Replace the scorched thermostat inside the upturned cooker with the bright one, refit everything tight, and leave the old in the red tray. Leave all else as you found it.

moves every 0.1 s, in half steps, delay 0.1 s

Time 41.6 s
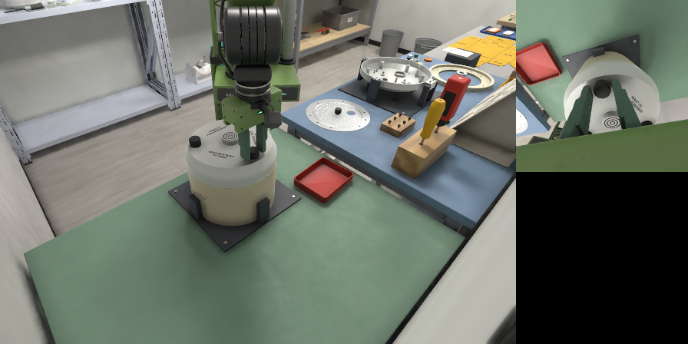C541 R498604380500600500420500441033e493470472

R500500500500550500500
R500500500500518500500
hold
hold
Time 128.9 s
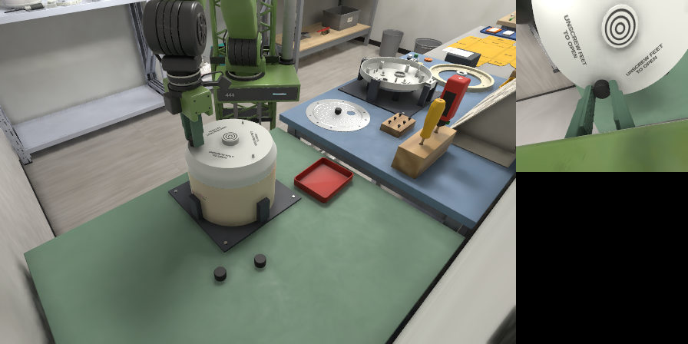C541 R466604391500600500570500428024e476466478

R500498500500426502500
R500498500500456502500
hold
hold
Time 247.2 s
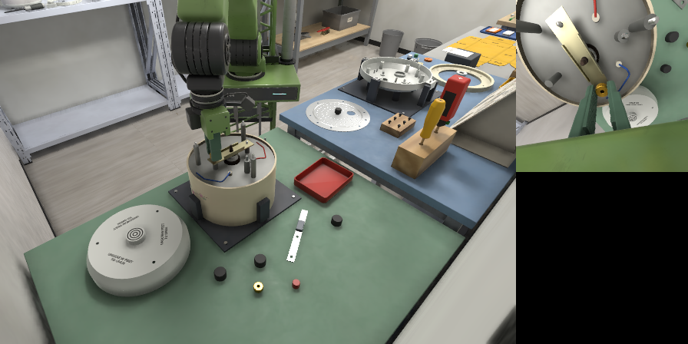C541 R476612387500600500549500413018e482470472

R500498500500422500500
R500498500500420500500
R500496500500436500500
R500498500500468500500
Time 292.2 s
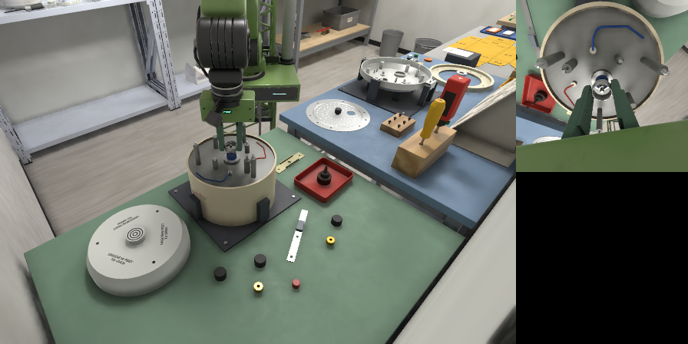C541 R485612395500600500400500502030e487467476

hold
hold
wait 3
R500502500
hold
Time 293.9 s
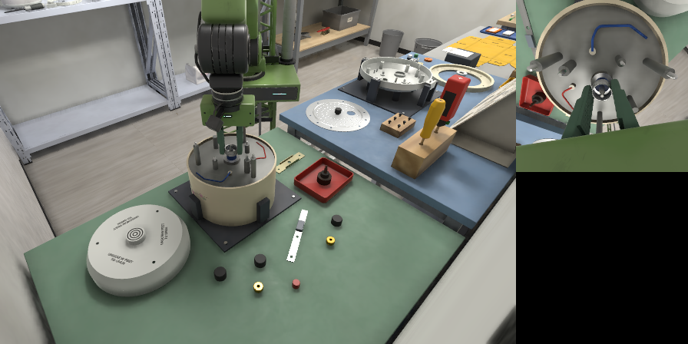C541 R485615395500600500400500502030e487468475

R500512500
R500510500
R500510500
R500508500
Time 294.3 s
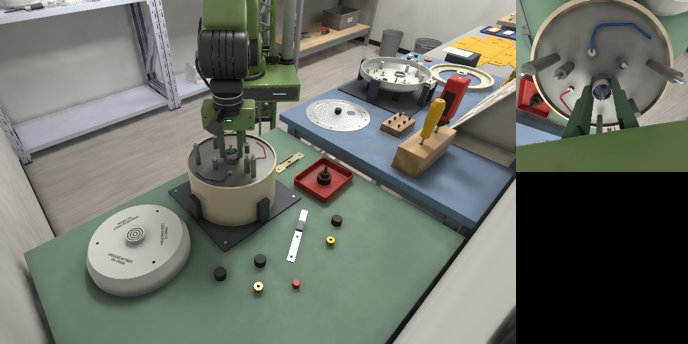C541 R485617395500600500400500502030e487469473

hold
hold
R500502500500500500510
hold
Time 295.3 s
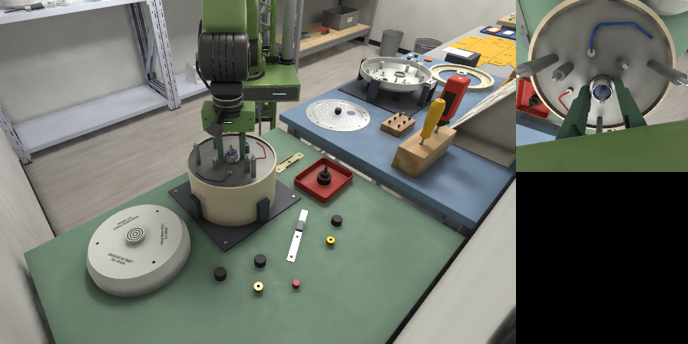C541 R485618395500600500400500502040e487469473

R504430504
R511424509500504500500
R537440535500514500500
R568470560500524500500
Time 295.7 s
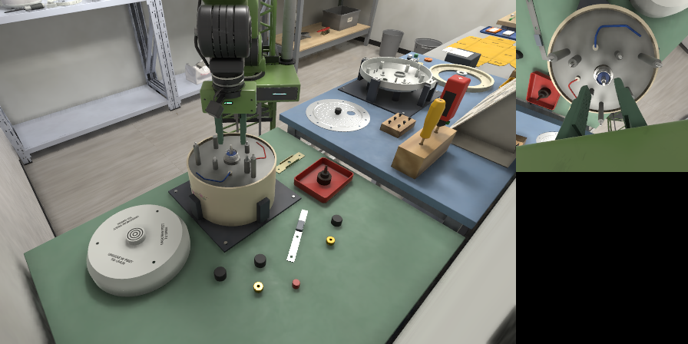C541 R486605396500600500400500503040e487464482

R583490572500528500500
R583498574500528500500
R583502574502530500500
R585508572502530498500
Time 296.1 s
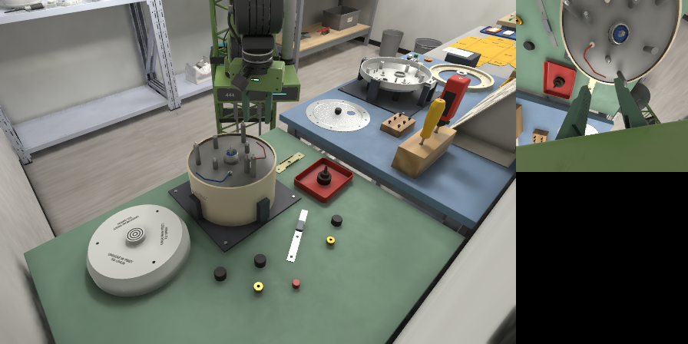C541 R503601411500600499402500522040e495457494

R579526571500534498500
R572548563500538500500
R555576547502538500500
R537596531500536498500
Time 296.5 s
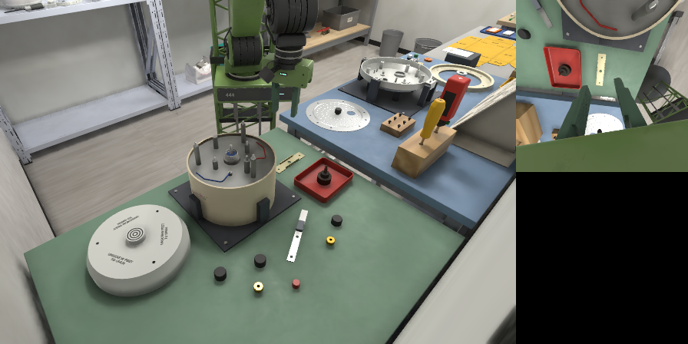C541 R520606426500600499412500547040e504455499

R518606516500534498500
R507606507500530500500
R500600500500520500500
R500584500500512500500
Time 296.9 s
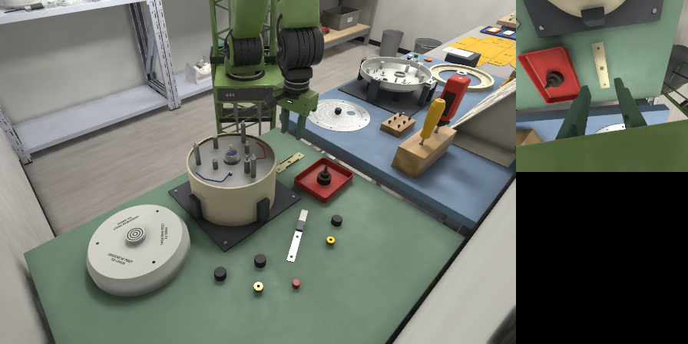C541 R525629430500600500426500568040e511464484

R500564500
R502544500
R500526500
R500512500
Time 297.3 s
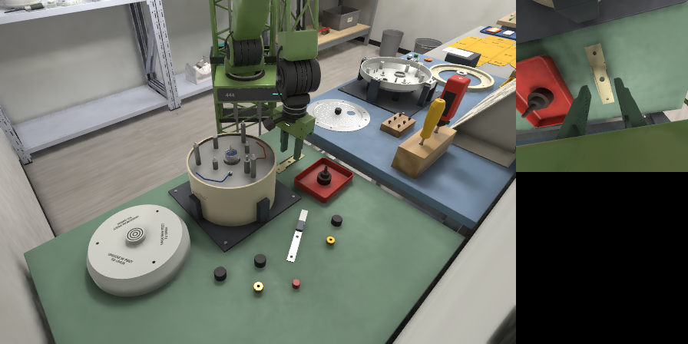C541 R525644430500600500430500572040e515473471

R500506500
hold
hold
hold
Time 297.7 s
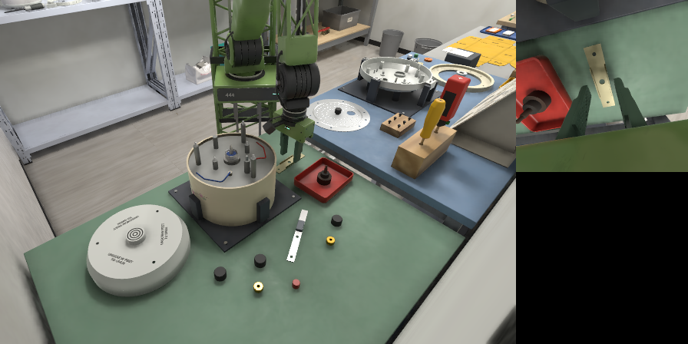C541 R525645430500600500430500571040e515474470

hold
R500510500500502500496
R498518500
R498522500
R500518500
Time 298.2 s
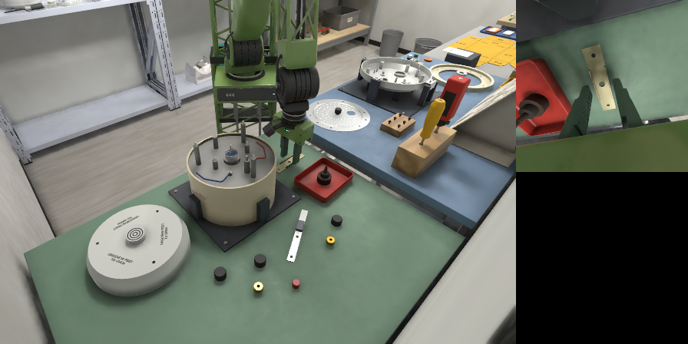C541 R525648430500600500431500572036e515475468

R502514500
R500508500
R500504500
hold
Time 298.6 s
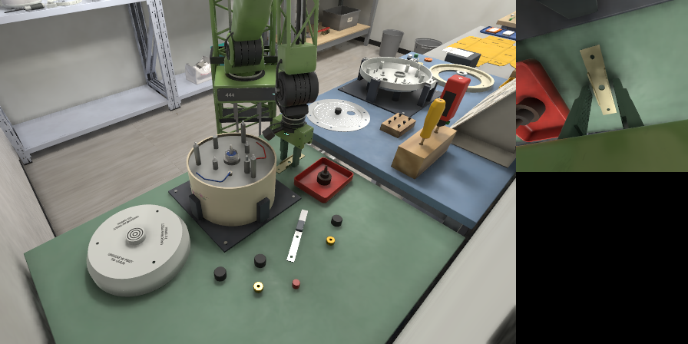C541 R525651430500600500431500572036e516477466

hold
hold
hold
R500500500500500500474
hold
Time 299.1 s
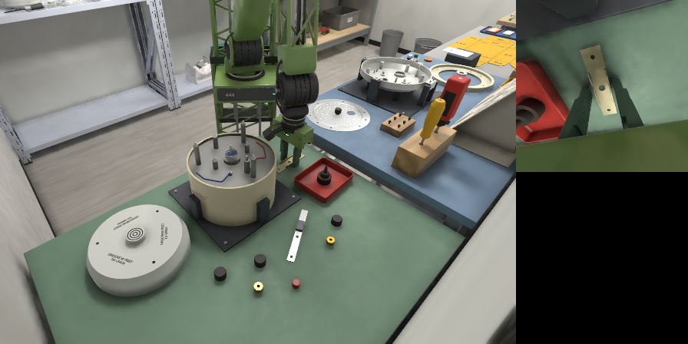C541 R525651430500600500431500572035e516478465

hold
hold
hold
hold
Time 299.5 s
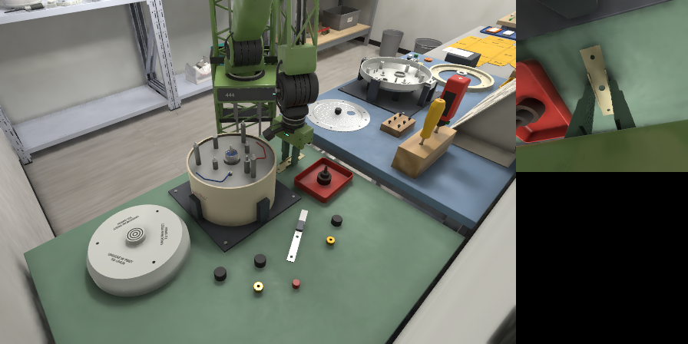C541 R525651430500600500431500572025e516478465

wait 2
R500470500
R500436500
R498406502
R500392500
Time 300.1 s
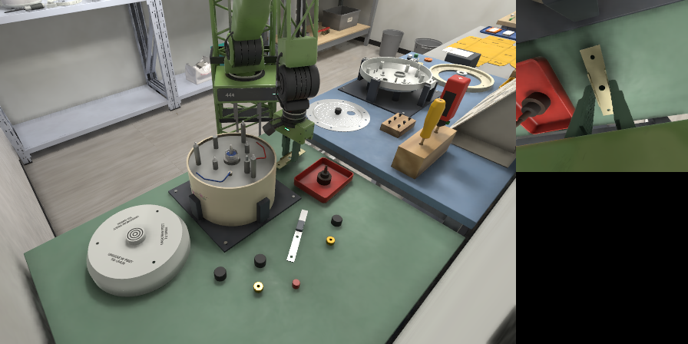C541 R525644430500600500431500572025e515473471

R500382500
R498380498
R491384491
R478390480
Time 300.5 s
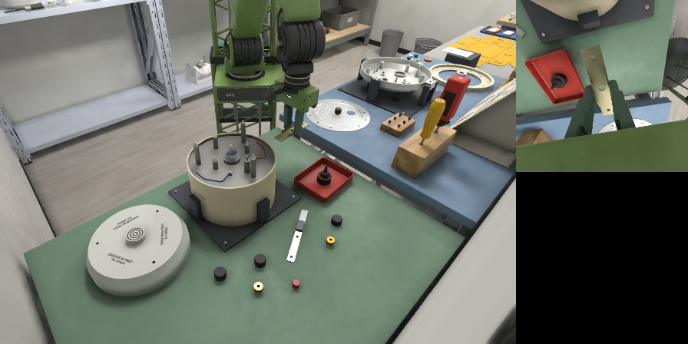C541 R525619430500600499431500572025e509459492

R452420456502502500500
R425452435
R412482422500504500500
R410494420498504500500
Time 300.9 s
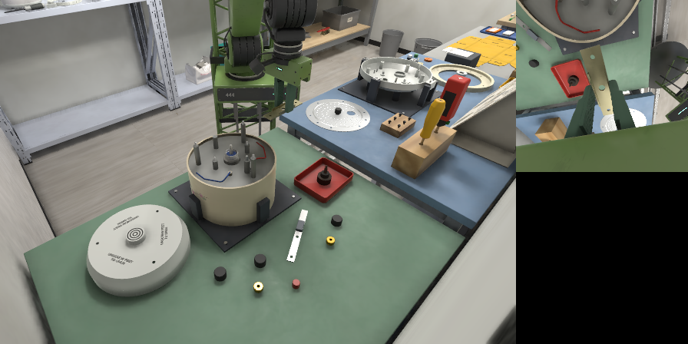C541 R515601421500600501431500573025e501454500

R410500420498504500500
R410504420500504500500
R419510429500504502500
R432518440
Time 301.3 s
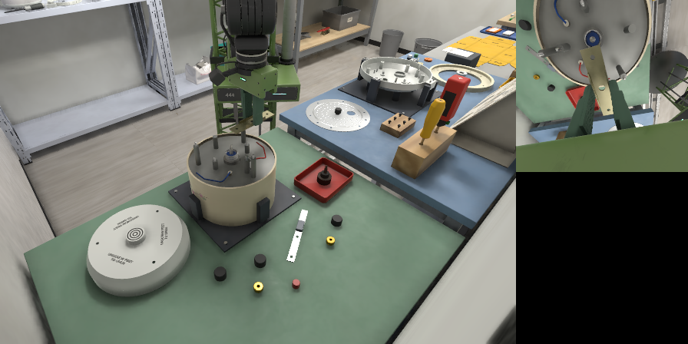C541 R495600404501600501433500575025e491459489

R458528464498502500500
R482536484
R496526496
R500514498
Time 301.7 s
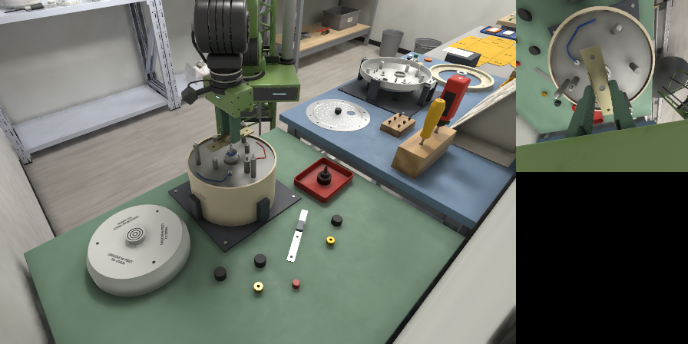C541 R485606395501600500435500576025e486464480

hold
R502502500
hold
hold
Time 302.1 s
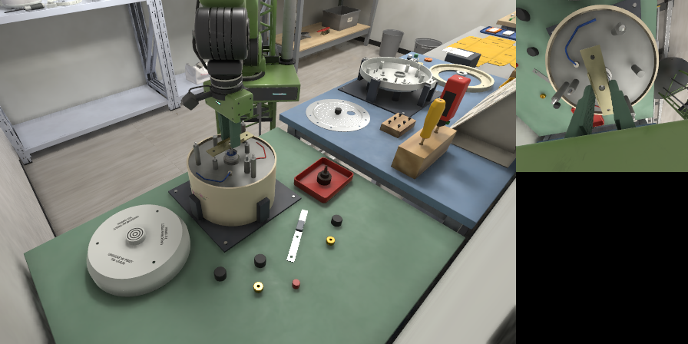C541 R485608395501600500435500576025e486465479

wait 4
R500500500
R500502500
R500504500
R500508500
R500510500
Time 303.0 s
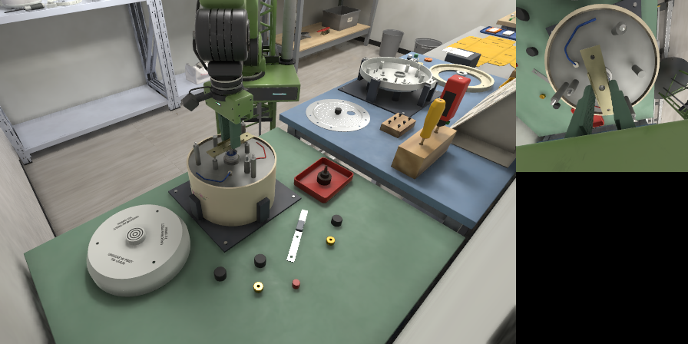C541 R485609395501600500435500576025e487465479

R500510500
R500510500
R500510500
R500512500
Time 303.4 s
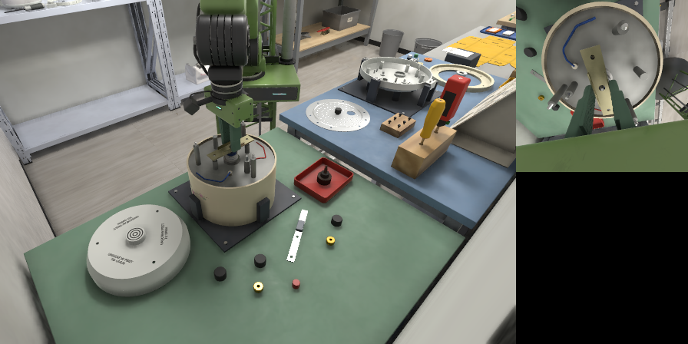C541 R485611395501600500435500576025e486466477

R500510500
R500510500
R500510500
R500508500
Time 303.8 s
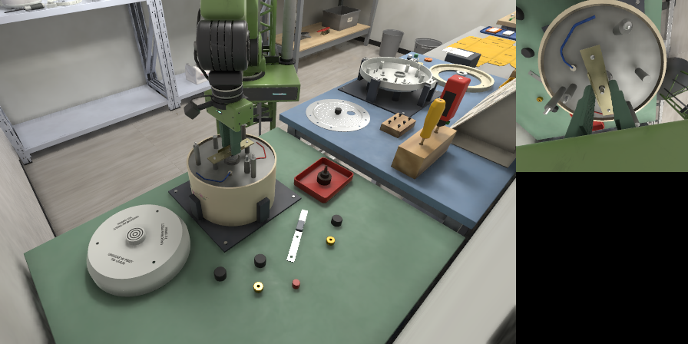C541 R485613395501600500435500576025e486467476

hold
hold
hold
R500502500500500500511
hold
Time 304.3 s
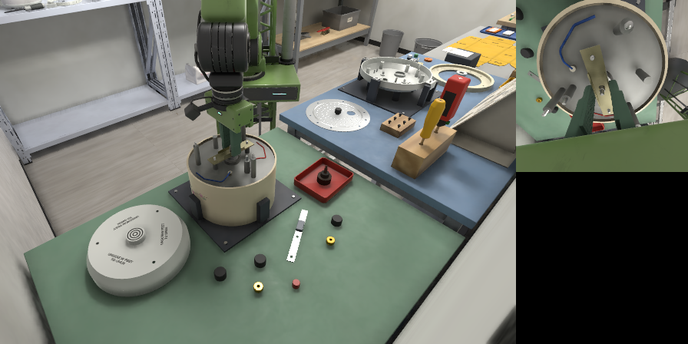C541 R485614395500600500435500576025e487467476

hold
hold
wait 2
R500476500
R502452496
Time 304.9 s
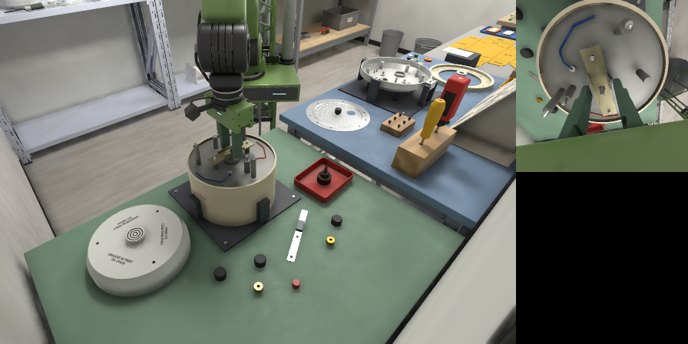C541 R485614395500600500435500576036e487467475

R506438475500494500500
R513442447500486500500
R520464416500478500500
R524488391500474500500
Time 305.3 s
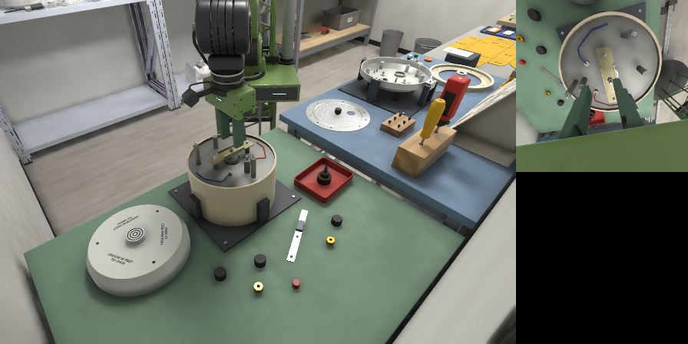C541 R487602389500600500431500572036e487465479

R527504379500472500500
R529502379500470500500
R529500381500470500500
R529506379498470500500
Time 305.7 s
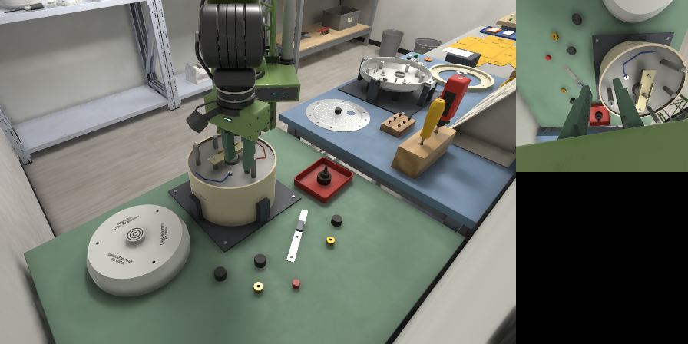C541 R492600365500600500417500556036e490477463

R527516381498468500500
R525532387498466500500
R523564403500464500500
R517590428498462500500
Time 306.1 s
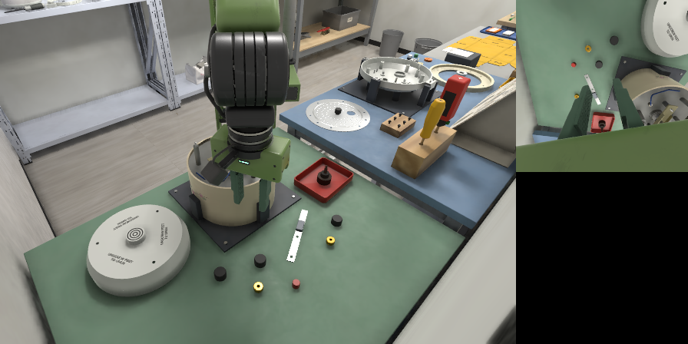C541 R498604339500600501406500535036e494494445

R510610455498464500500
R504616482498468500500
R501612494498476500500
R500598498500484500500
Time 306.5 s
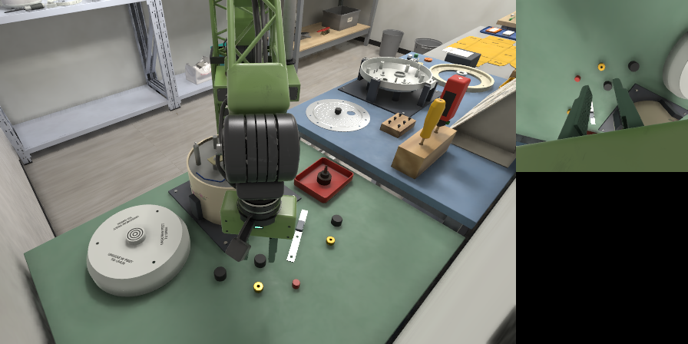C541 R501626329500600500400500509036e496510431

R500574500500492498500
R500552500
R498528502
R500514500
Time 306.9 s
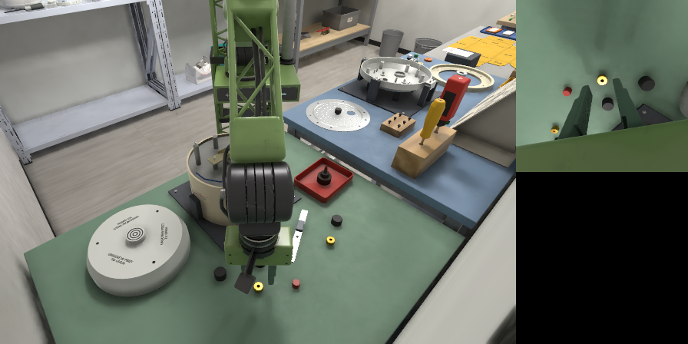C541 R501643328501600500400500501036e496518426

R500504500
hold
hold
R500500500
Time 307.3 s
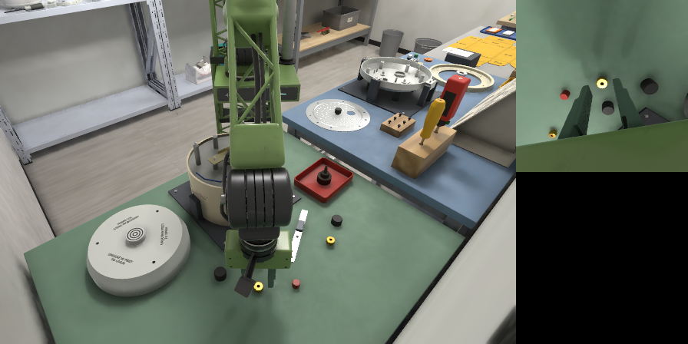C541 R501645328501600500400501501036e496519425

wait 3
R500510500500500502490
R500520500
R500524500
R500518500
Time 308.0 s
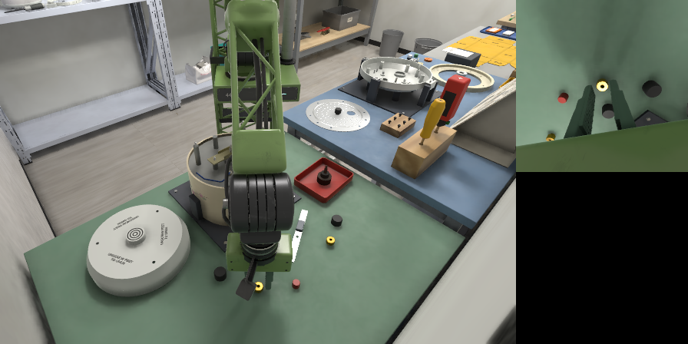C541 R501648328500600500400500501026e496520425

R500514500
R500510500
R500506500
hold
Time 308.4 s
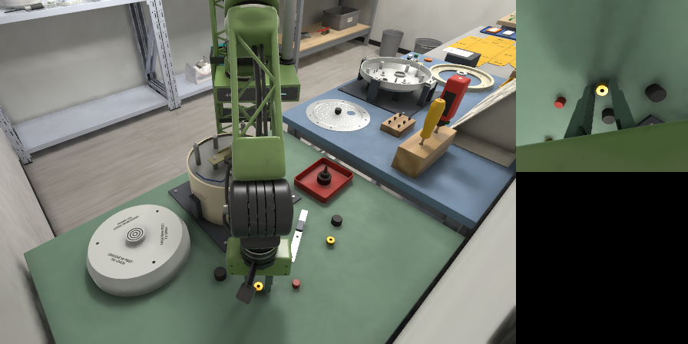C541 R501650328500600500400500501026e496522424

hold
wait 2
R500500500500500500484
hold
hold
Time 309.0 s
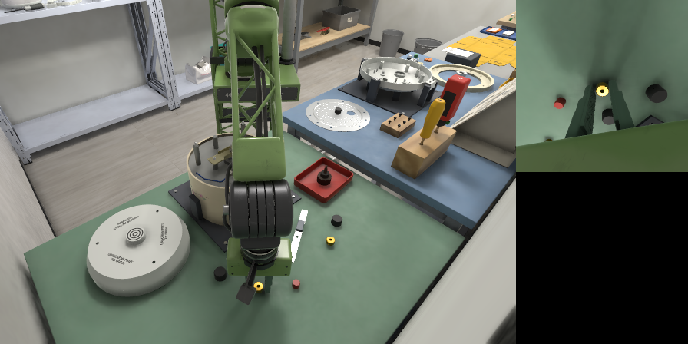C541 R501650328500600500400500501019e496522424

hold
hold
hold
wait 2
R500468500
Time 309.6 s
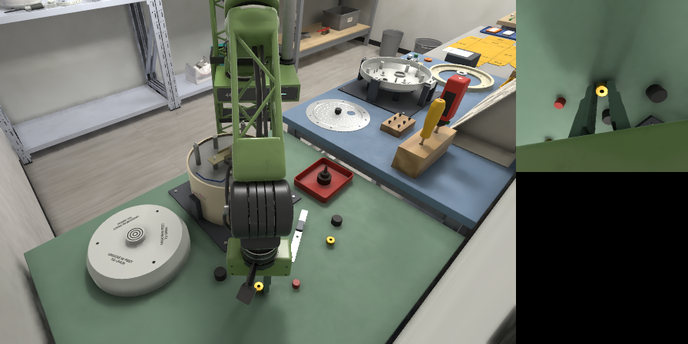C541 R501650328500600500400500501018e496522424

R500434500500494500500
R500404500500468498500
R500394500500442500500
R498390502500428500500
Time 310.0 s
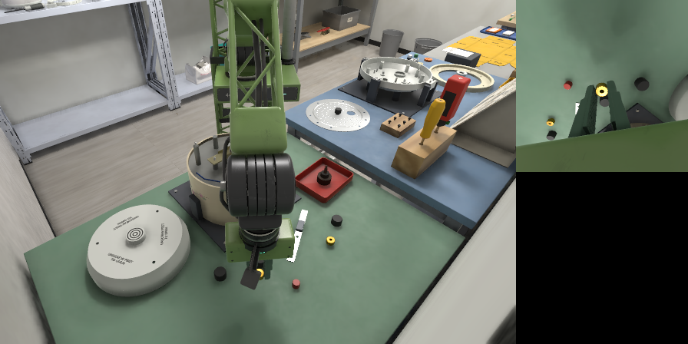C541 R501635328500600500401500485018e496516428

R500392504500422500500
R499406512500422500500
R498416524500422500500
R495428537500420500500
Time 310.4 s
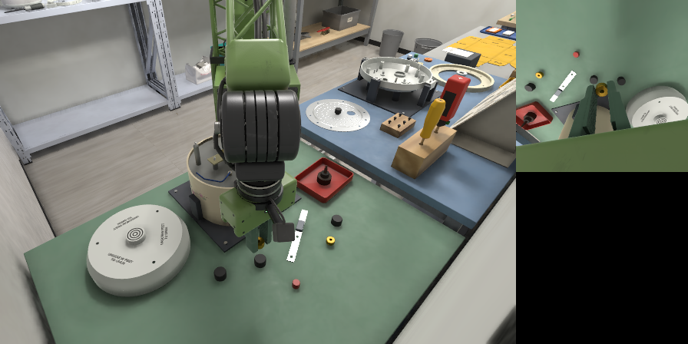C541 R501613330500600500426500433018e495505435

R495444551502420500500
R494458565502420500500
R494472579500420500500
R493482591500420500500
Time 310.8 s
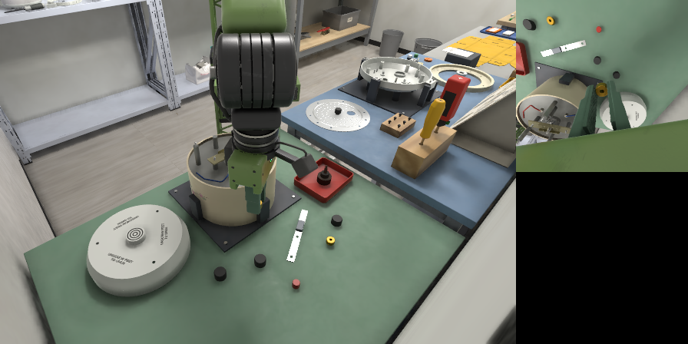C541 R500601343500600500478500402018e494492446

R491492599500422500500
R490498605500422502500
R490498607502420502500
R492498607502420500500
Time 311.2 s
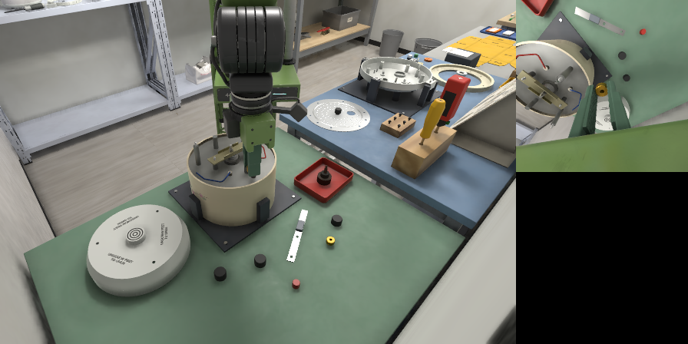C541 R498600365500600499537499407018e493478462

R490500607502420500500
R490498609502420500500
R492502605502422500500
R492506601500424500500
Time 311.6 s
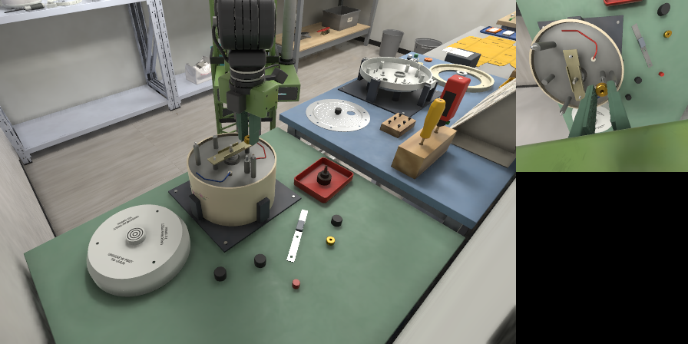C541 R496600388500600500583500445018e492466477

R494516579500442500500
R496532547502466500500
R498542516502484500500
R498536504
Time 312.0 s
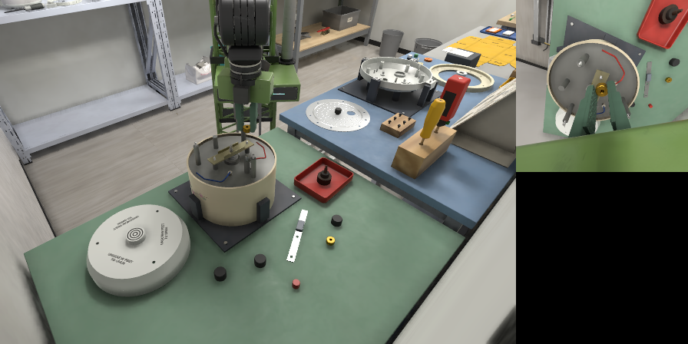C541 R495605403500600500598500479018e491461486

R500524502
R500516498
R500506500
hold
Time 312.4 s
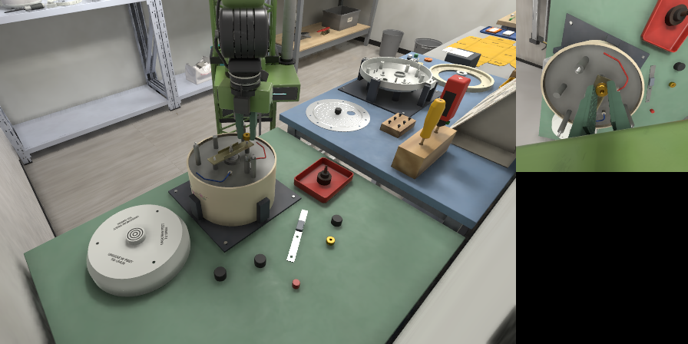C541 R494610403500600500598500480018e491463483

R500500500
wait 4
R500502500
R500504500
R500508500
